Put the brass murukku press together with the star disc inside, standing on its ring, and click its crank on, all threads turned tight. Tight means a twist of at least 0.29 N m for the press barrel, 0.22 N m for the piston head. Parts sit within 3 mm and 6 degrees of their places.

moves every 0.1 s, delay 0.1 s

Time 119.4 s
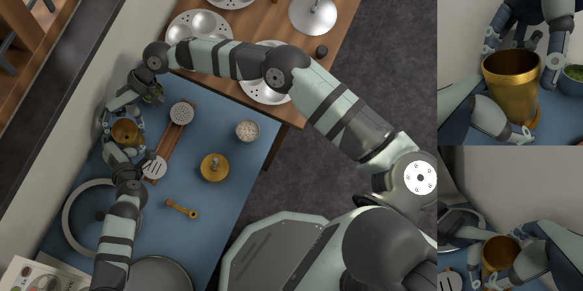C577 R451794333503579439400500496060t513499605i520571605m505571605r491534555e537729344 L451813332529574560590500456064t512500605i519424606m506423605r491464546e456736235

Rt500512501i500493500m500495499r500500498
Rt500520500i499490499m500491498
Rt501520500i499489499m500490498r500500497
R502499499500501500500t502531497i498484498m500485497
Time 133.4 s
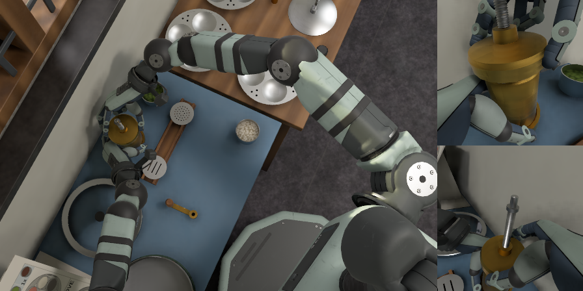C577 R452788332501580441400497493065t512502604i519581607m504580606r491536547e539722345 L451813333530574560589500455064t513500605i519424606m506423605r491464546e456735235

R501504500499500500500
R501504499
R501503499
hold
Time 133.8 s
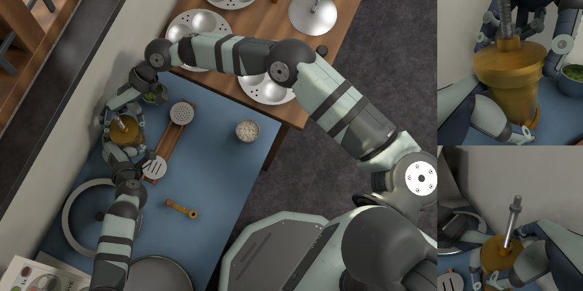C577 R452790333501580439400497493065t513502604i519581607m504579606r491536547e539725345 L451813333530574560589500455064t512500605i519424606m506423605r491464546e456735235

hold
R502501499500509500500
R503500498500519500500
R504500497500529500500e514469505
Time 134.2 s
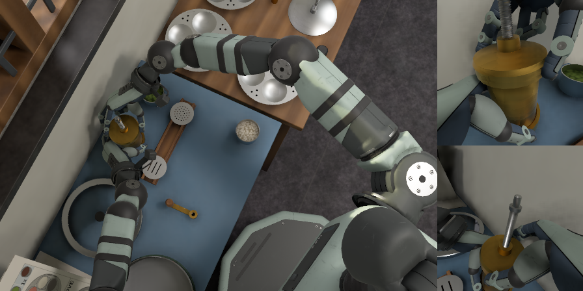C577 R452790333496579439400496502065t513502604i519581607m505579606r491536547e540723345 L451813333530574560589500455064t512500605i519424606m506423605r491464546e456735235

R504501497501536500500e514470503
R505501496501540500500
R505501496500541500500
R504501495500541500500
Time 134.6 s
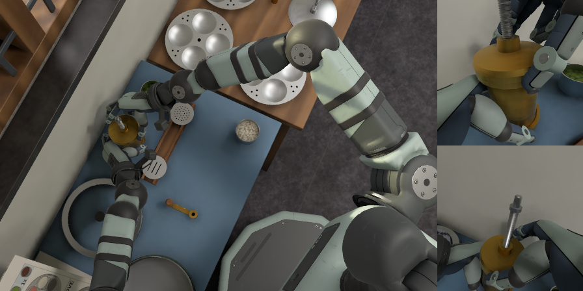C577 R453790332465579450416497554065t513502604i519581607m505579606r491536547e546710347 L451813333530574560589500455064t512500605i519424606m506423605r491464546e456735235

R503502495501540499500t500517500i499495501m501488499
R502501495501533500500t500506500i500498500m500496500
R502501496500523500500t500499500i500501500m499500500
R501500499500511497500
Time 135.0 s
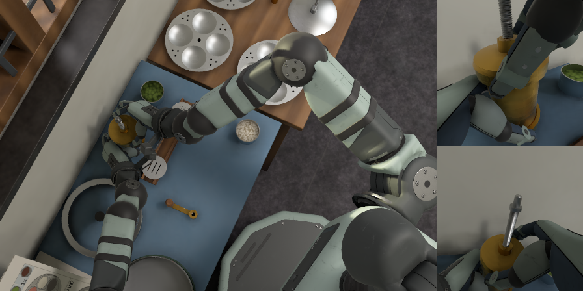C577 R453790332445579474453496588067t513502604i520582606m505581606r491536547e539705339 L451813333530574560589500455064t512500605i519424606m506423605r491464546e456735235

R500499502499501495500t500499500m501500500
R499499503499490496500t500499500i499500500m500501500
R499500503500479498500t500498500i500501500m500503500
R499500503500464499500t500493500i500503499m500506500r500499502
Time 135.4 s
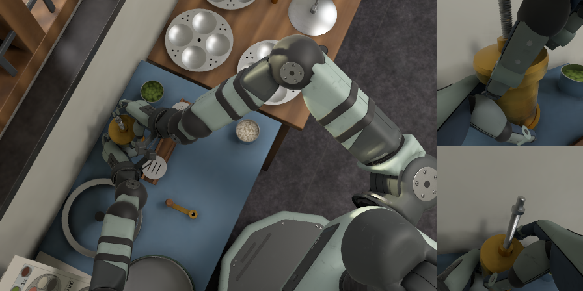C577 R452791332451582471449500586071t513499604i519583606m505582606r491536547e538705337 L451813333530574560589500455064t512500605i519424606m506423605r491464546e456735235

R497499503499452500500t499500501i501503499m501499500r500497509
R496498503499448501500t500501500i501499499m501496499
R496498502500448501500t500501500i501499499
R497498501500456501500t500499500i500500499m500495500
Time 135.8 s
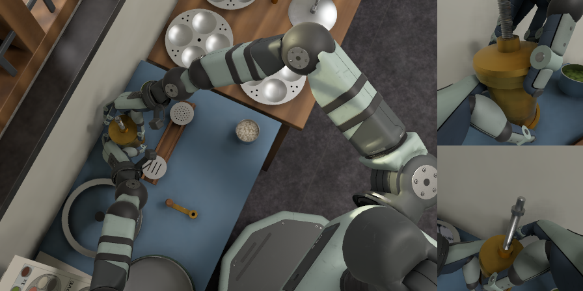C577 R451791333480582446406500535073t513496604i520581607m505581605r491533555e544710345 L451813333530574560589500455064t512500605i519424606m506423605r491464546e456735235

R499499500500466500500i500502498m500494500
R501499499500481500500i500503498
R502499498500495500500i500507498m500495500
R503499498500508500500t500508501i500504499m500497500r500500499
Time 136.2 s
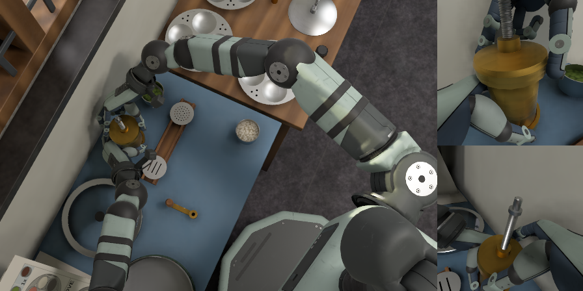C577 R451791333503582443400500495071t513495605i520580607m505577605r491533556e538723344 L451813333530574560589500455064t512500605i519424606m506423605r491464546e456735235

R504499499500519501500t500517502i500499500m500492500r500500498
R505499499500532501500t501525501i500493501m500488499r500500497
R505500498500543500500i500494501m499486498e514470502
R505500497500550499500r500500498e505475495
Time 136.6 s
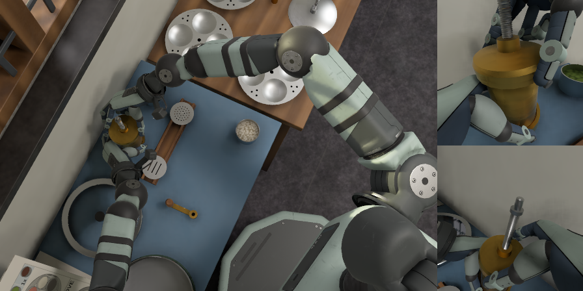C577 R452791333477582447408500539066t512499605i520579607m506577605r491533553e544711346 L451813333530574560589500455064t512500605i519424606m506423605r491464546e456735235

R506501496501553499500t501521501r500500498
R505500496501547500500t501510501i500498501m500493500r500500499
R504500496501536501500t500499500i500501500m501500500r500500501
R502499497500521500500m500501500
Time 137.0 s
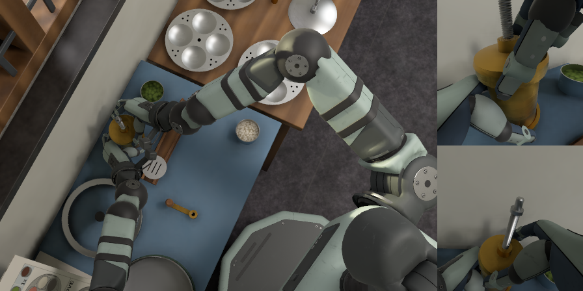C577 R452791332451582470448500585067t512499605i520579607m505578605r491533552e541705340 L451813333530574560589500455064t512500605i519424606m506423605r491464546e456735235

R501499498500507500500t500499500i500501500
R500500500500495500500t500499500
R500501501500484499500t500499500m500501500
R499501502500470499500t500497499m500503500
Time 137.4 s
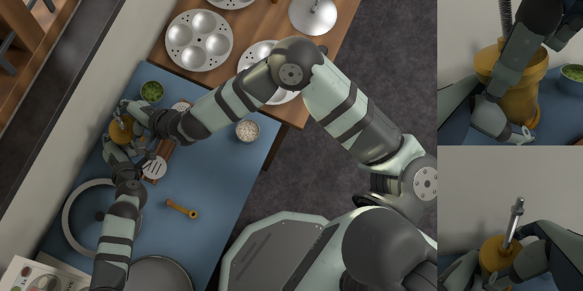C577 R452791332450582473452500588071t512497605i520581607m505580605r491533553e538705337 L451813333530574560589500455064t512500605i519424606m506423605r491464546e456735235

R497500503499456499500i500502500m499500500r500500502
R496498503499449500500t500502500i500506498m500495500r500500503
R496498502500447501500t501505500m500495500
R497498501500453501500m500495500
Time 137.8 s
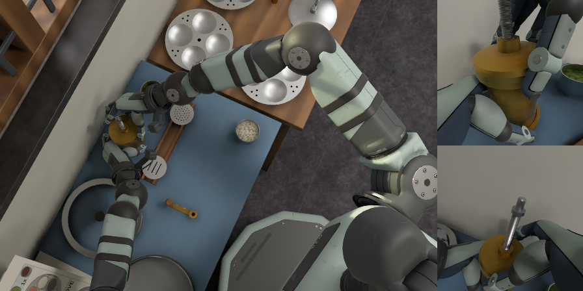C577 R452791333477582448409501542072t512496604i520583606m505578605r491533555e544709345 L451813333530574560589500455064t512500605i519424606m506423605r491464546e456735235

R498498500500462501500t500503501i500503499m500499500
R499499500500476500500t499511502i500498501m500494500r500501498
R501499499t499521501i500493501m500490499r500500497
R502499499500503500500t499524500i500492501m500488498
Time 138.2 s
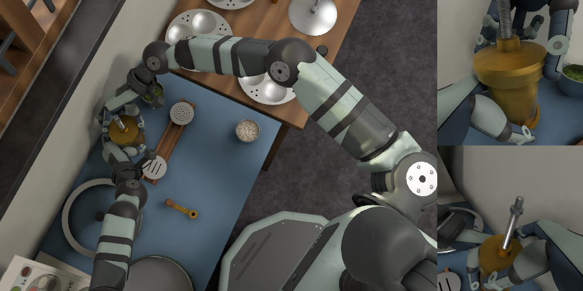C577 R451791333503582443400500495067t514499605i520580607m505578605r491534554e538723344 L451813333530574560589500455064t513500605i519424606m506423605r491464546e456735235

R502499499500515501500i500494501m500487499r500500498
R503499499500527501500m500485498r500500498
R504499498500539500500t499522500r500500498
R505500497500547500500r500500498e509473498
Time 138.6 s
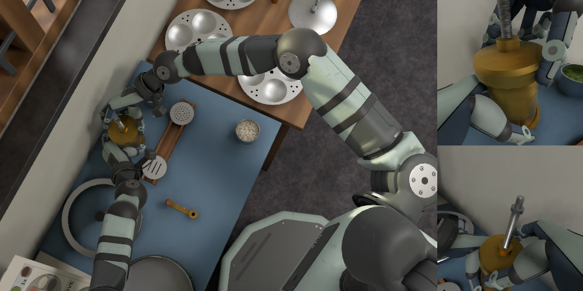C577 R452791333481582446405500533066t513500605i520579607m505578605r491534551e543712345 L451813333530574560589500455064t513500605i519424606m506423605r491464546e456735235

R506500496500552500500
R505500496501550500500t500515501i499497501m501491500
R504500496501541500500t500503500i500499500m500498500r500500501
R502499497501528501500t501500500i499500500m499500500
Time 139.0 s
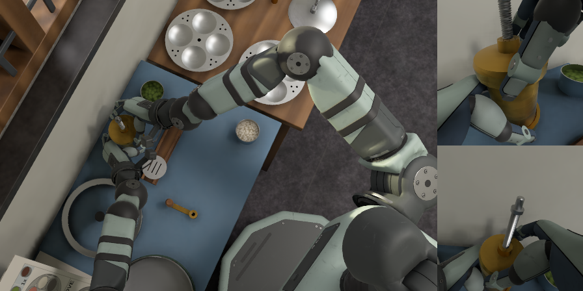C577 R452791332453582467443500582067t512500605i520580607m505578605r491534550e542705341 L451813333530574560589500455064t512500605i519424606m506423605r491464546e456735235

Rt501499500i500501500m499500500
R501499500500500500500
R501500501500488499500t500499501i500501500m500501500
R500501502500476499500t500497500i500501500m500504500
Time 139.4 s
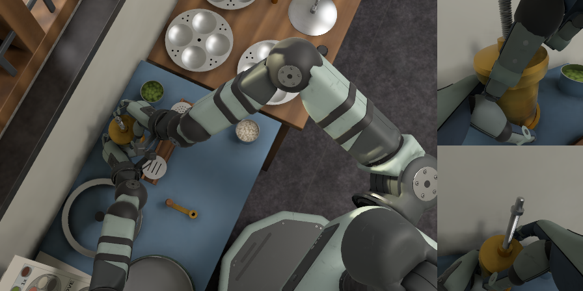C577 R452791332449582474454500589070t513498605i520581607m504580605r491534551e537705336 L451813333530574560589500455064t512500605i519424606m506423605r491464546e456735235

R498500502499461499500t500495499i500504499m501508500r500500502
R496499503499451500500t500500499m501497500r500500504 Lt505461494i497519499
R496498503499448501500t500503500i500500499m501496500
R496498501500450501500t500504500
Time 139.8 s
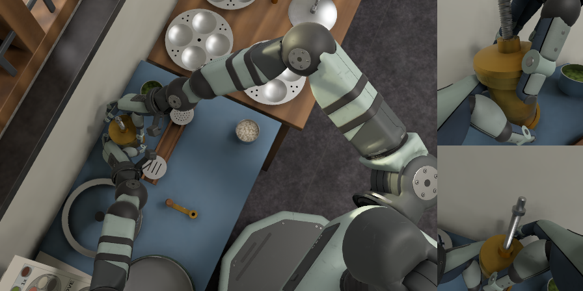C577 R452791333473582450413501549075t512495605i520585606m505582605r491534554e544708344 L451813333530574560589500455064t512500605i519424606m506423605r491464546e456735235

R497498500500458501500t500499500i500497500m500496500
R499499499500469500500i500496500m500495500
R501499499500484500500m500495500
R502499499500497500500i500497500m500501500
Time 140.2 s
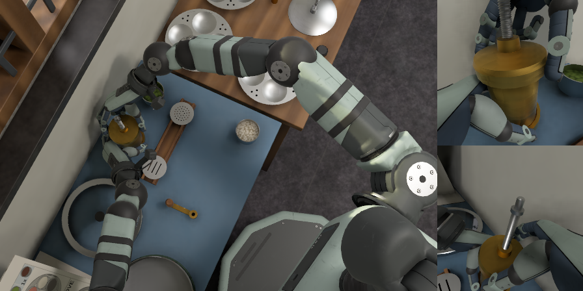C577 R451791333502582443400500496071t512495604i520580606m505577605r491534555e539722344 L451813333530574560589500455064t513500605i519424606m506423605r491464546e456735235

Ri500497500m500501500
Ri500497500 Lt503461494
Rt500505501i500499500m500497500
Rt500514502i500495501m500493500r500500498
R502499499500502500500t501523502i499491501m500489499
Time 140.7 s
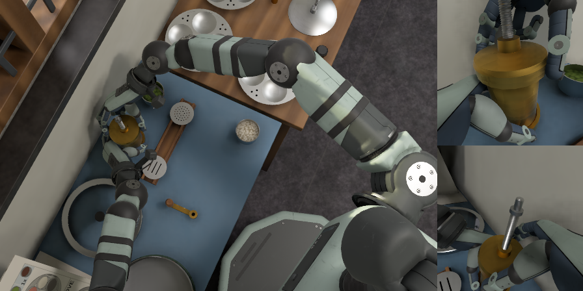C577 R451791333502582443400500496068t512497605i520578606m505577605r491534555e538723344 L451813333530574560589500455064t513500605i519423606m506423605r491464546e456735235

R502499499500511500500t501523501i499489500m500488498r500500498
R503499499500523500500i499489500r500500498
R504499498500536500500r500500498
R505500497500546501500r500500498e512471500
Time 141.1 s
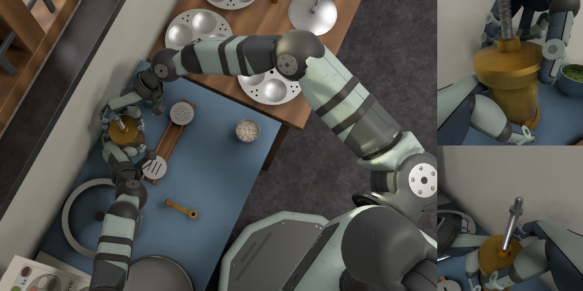C577 R451791333489582444402500520066t512498605i520577606m505576605r491534552e541717345 L451813333530574560589500455064t513500605i519424606m506423605r491464546e456735235

R506500497501551500500t502522501r500500498e502477492
R506500496501552500500t502518501i499492500m500491499 Lt502461495i499519500
R504499495501543500500t500506501i500497500m500496500r500501500
R503499496501532501500t499500500i499500500m499500500r500500501
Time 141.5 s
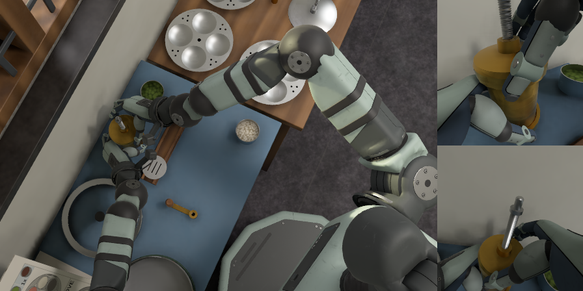C577 R453791332454582466441500580066t513499605i520578605m505577605r491534550e542705342 L451813333530574560589500455064t512500605i519424606m506423605r491464546e456735235

R502499498500517501500t499499500i500500501m500499500
R501499499500503500500t500499500m500501500
R500500500500490499500t500499500i500500501
R499500501500480499500t500498500i500502500m500502500
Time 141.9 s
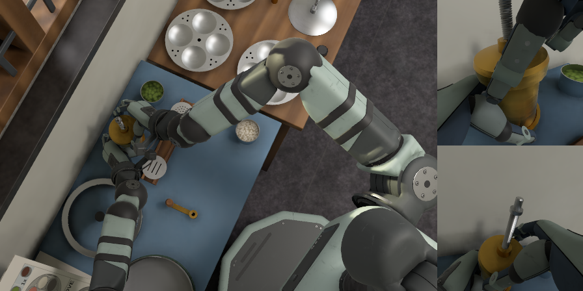C577 R453791332448582475456500590070t511496605i520579606m505579605r491534551e537705336 L451813333530574560589500455064t512500605i520424606m506423605r491464546e456735235

R498500502499466499500t500496499i500508499m500507500r500500501
R497499503499453500500t501499499i500504499m501499500r500500504
R496498503500448501500t501504500i500497499m500495500r500500504
R496498502500449501500t501505500i500496500m500495500 Lt504460495
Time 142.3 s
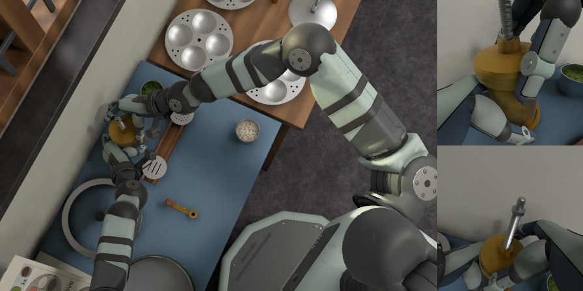C577 R452791332470582451415501553076t512494604i520584606m505581605r491534554e544707344 L451813333530574560589500455063t511500605i520425606m506423605r491464546e456735235

R497499501500456500500t501505500i500496500m500495500
R498499500500465500500t500499500i500495500m500495500
R500499499499480500500t500499500m501500500
R501499498499494500500i500496500m500501500
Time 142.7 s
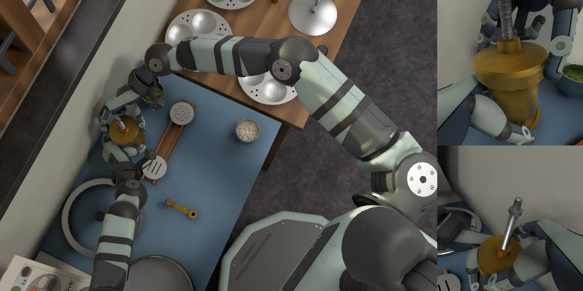C577 R451791333501582443400500497069t513496604i520577605m505577605r491534555e539721344 L451813333530574560589500455063t512500605i520424606m506423605r491464546e456735235

R503499498500507500500t500508501i500498500m500497500
R504499499500518500500t500517502i499494501m500491500r500500498
R504499499500531501500t501525501i499489501m500487499
R505500498500542500500t502525500i499487500m500487498r500500498
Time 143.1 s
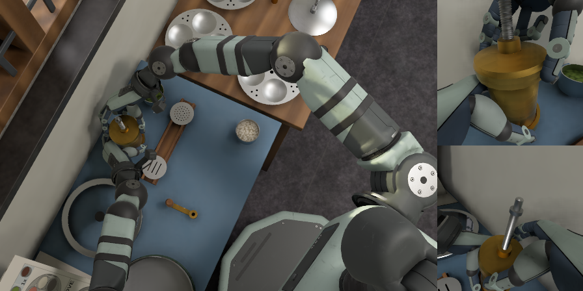C577 R451791333492582443401500513066t512498605i520577606m505577605r491534554e540718345 L451813333530574560589500455063t512500605i520425606m506423605r491464546e456735235

R506500497500549500500i499488500r500500498
R506501496501553500500r500500498e493480484
R505500495501548500500t501512501i499494500m500493500r500500499e482490477
R504499495501538500500t499500500i500499500m500500501r500500501
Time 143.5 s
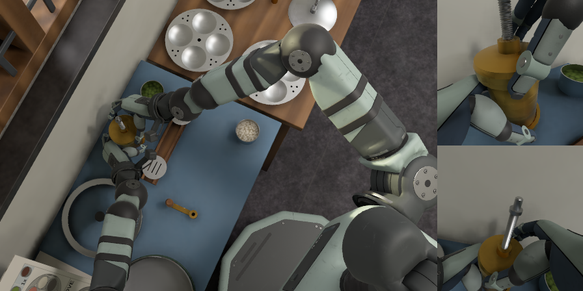C577 R452791333457582462435500576065t513499605i520577606m505577605r491534552e543706342 L451813333530574560589500455063t512500605i520425606m506423605r491464546e456735235

R502499496501524500500t499499500i500500501
R501499498t500499500m500500499
R500499500500496500500t500499500i499500500m500500499 Lt505460494i497518499
R500500501500484500500t500499501
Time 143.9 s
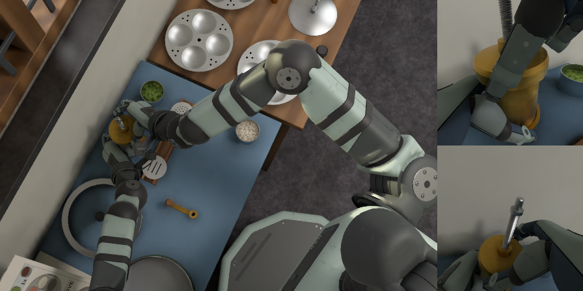C577 R452791332448582476458500591069t512497605i521579606m505579605r491534553e537705335 L451813333530574560589500455063t512500605i520425606m506423605r491464546e456735235

R499501502499471500500t500495500i500505500m500505501
R497500502499457499500t501494499i500506500m500511501r500500501
R496498503500450500500t501503500i500502500m500501500r500500503
R496498503500448501500i500502499m500502499
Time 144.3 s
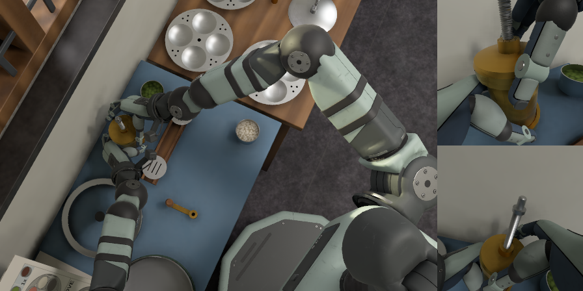C577 R452791332466582454420501560080t512492604i520585606m505587606r491534553e543706342 L451813333530574560589500455063t512500605i519424606m506423605r491464546e456736235

R497498501499452501500t500506500m500502499
R498498500500462500500t500502501i500501500m500499500
R499499500500474500500t500511502i500494502m500493501r500500498
Rt500520501i499489502m500488500
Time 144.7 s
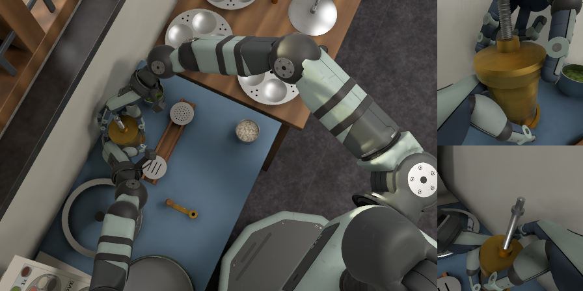C577 R451791333500582443400500501076t513497605i520586605m505585605r491534556e540719345 L451813333530574560589500455064t513500605i519424606m506423605r491464546e456735235

R502499499500502500500t500523500i499489502m500489500r500500497
R502499499500514500500t500521500i499491501m500491500
R502499499500526501500t501521499i499491501m500491500r500500498 Lt502461494m501520497
R504500499500538501500r500500498
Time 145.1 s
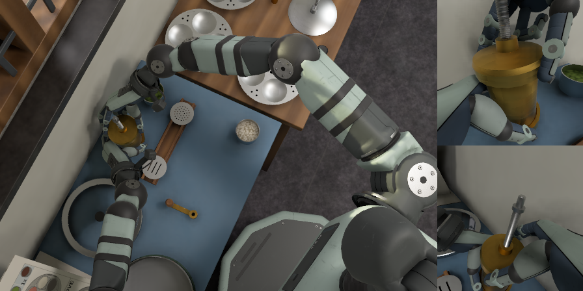C577 R451791333491582443401500515066t513502606i520580607m505580606r491534552e541716345 L451812333530574560589500455063t514499605i519424606m505423605r491464546e456735235

R505500498500547500500r500500498
R506500497500552500500r500500498e499476489
R505500496501551500500t501515501i500494501m500494500e486486480 Lt501461494
R504499496501542500500t501504500i500498500m500498500r500500501
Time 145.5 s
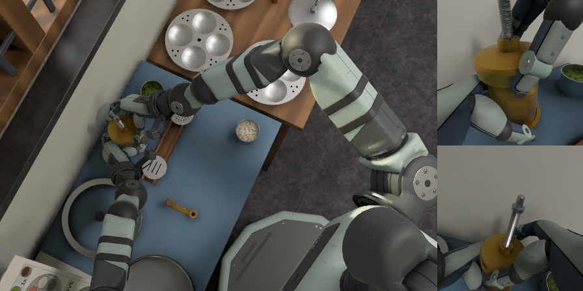C577 R452791332459582459430500571066t512502605i520580607m505580606r491534550e543706343 L451813333530574560589500455063t514499605i520424606m506423605r491464546e456735235

R503499497501530500500t500499500i499500500m499500500
Ri499501500m500501500
R501499500500502500500t501500500
R501499501500496500500t501500501i500501500m500501500
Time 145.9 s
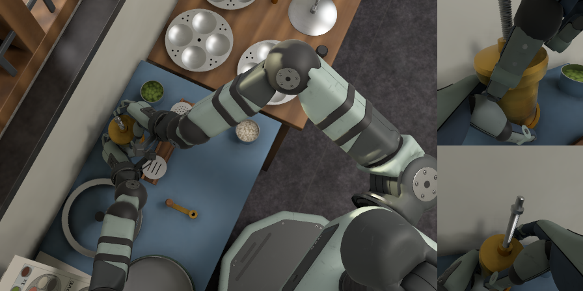C577 R452791332448582476458500591070t512499605i520582606m505581606r491534551e536705335 L451813333530574560589500455063t513499605i520424606m506422605r491464546e456735235

R501499501500493500500t501498500i500503499m500504500
R501499500500492500500t501497500m500504500
R501500500500492500500i500501500
R500500500500492500500t500498499m500502500r500500501
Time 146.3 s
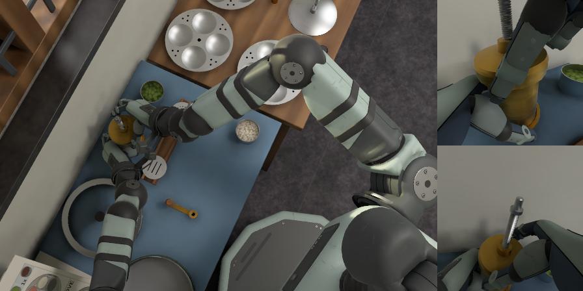C577 R452791332450582471449500586076t513496605i520584606m505585606r491534551e538704337 L451813333530574560589500455063t512499605i520424606m506423605r491464546e456735235

R500499501500488500500t500497499i500501500m500503500r500500502
R499500502499471499500t500496499i500502499r500500503
R497499502499455500500t500501500i500501500m500499500r500500503
R496499503500449501500t500506500i500498499m500496499
